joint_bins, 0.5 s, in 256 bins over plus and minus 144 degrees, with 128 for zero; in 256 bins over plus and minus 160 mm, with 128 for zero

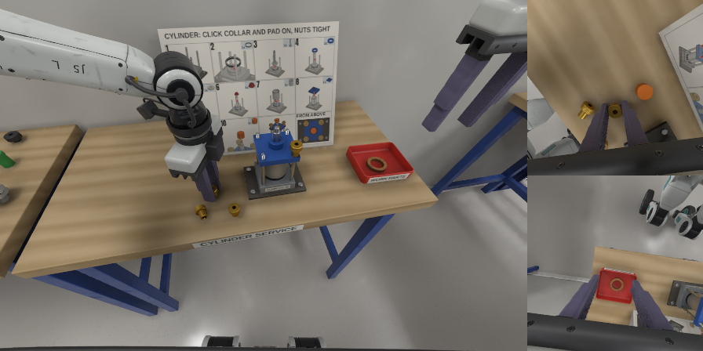R joints 123 54 -105 91 -71 102 -154, 463 -322 198, 0 0 -100, -19 98 0, 62. L joints 116 27 -123 105 -71 65 144, 436 122 21, 0 0 -100, 98 -22 0, 25. Torso joints 280. Base. Head 0 50. Camera 147 1 424, 64 1 -77, 1 -100 0

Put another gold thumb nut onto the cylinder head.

128 128 128 128 128 128 128 124 129 128 129 128 129 129 128 1 128 128 128 128 128 128
